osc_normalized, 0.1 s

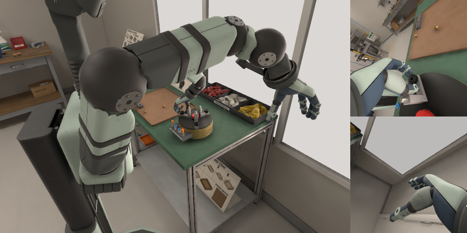R 525 -250 458, 0 0 -100, 100 0 0, 81, tips 13 -10 103, 18 89 104, 3 89 105, -11 90 102. L 420 407 111, 0 0 -100, 90 -43 0, 29, tips 12 -19 104, 20 -60 105, 5 -60 105, -8 -34 55. Base. Camera 181 -624 762, 16 83 -54, 97 -23 -7

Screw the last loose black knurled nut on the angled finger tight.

[0.000, 0.000, 0.000, 0.000, 0.000, 0.000, -1.00, 0.000, 0.000, 0.000, 0.000, 0.000, 0.000, 0.000, 0.000, 0.000, 0.000, 0.000, 0.000, -0.002, 0.002, -0.001, -0.002, 0.000, -0.058, 0.49, 0.000, -0.009, 0.000, 0.000, 0.022, 0.000, 0.000, 0.013, 0.000, 0.000, 0.000, 0.000, 0.000, 0.000, 0.000]
